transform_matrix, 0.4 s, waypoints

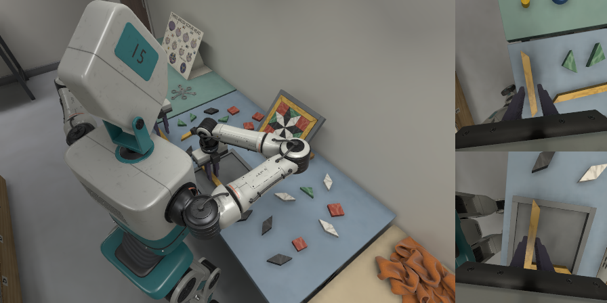R 316 -46 70, 0 0 -100, 94 -35 0, 20. L 401 327 47, -1 0 -100, 94 -35 0, 35. Camera -171 -483 927, 54 40 -74, 57 -82 -2
right matrix: 0.349 0.937 0.005 0.316 0.937 -0.349 0.000 -0.046 0.001 0.004 -1.000 0.070; gripper: 0.020
left matrix: 0.352 0.936 -0.005 0.401 0.936 -0.352 -0.002 0.327 -0.004 -0.004 -1.000 0.047; gripper: 0.035

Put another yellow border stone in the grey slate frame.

right matrix: 0.349 0.937 -0.005 0.277 0.937 -0.349 -0.001 -0.041 -0.002 -0.004 -1.000 0.059; gripper: 0.014
left matrix: 0.352 0.936 -0.006 0.402 0.936 -0.352 -0.002 0.328 -0.004 -0.004 -1.000 0.046
